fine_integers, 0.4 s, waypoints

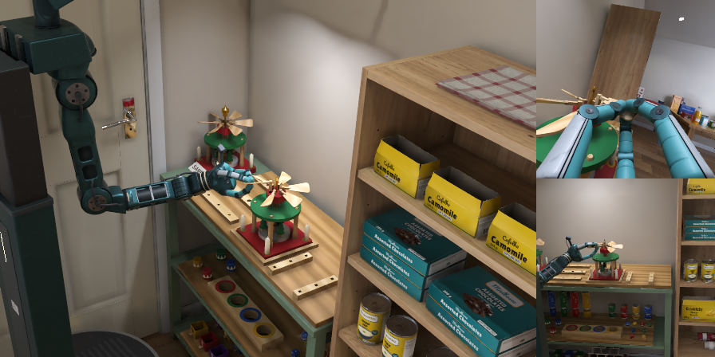R 443 -293 226, 11 -94 31, -96 -18 -21, 0, tips 0 -6 151, 6 3 152, -9 5 153. Base. Camera -644 -1562 1193, 59 64 -50, 75 -66 4
44332,-29317,22593,9593,-10687,16179,0,0,-607,15102,559,323,15182,-903,521,15300,0,0,0

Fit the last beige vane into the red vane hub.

44599,-29058,20311,9344,-10828,15922,2543,0,1471,13772,-2056,-1228,12901,2172,-1207,12823,2,0,-1
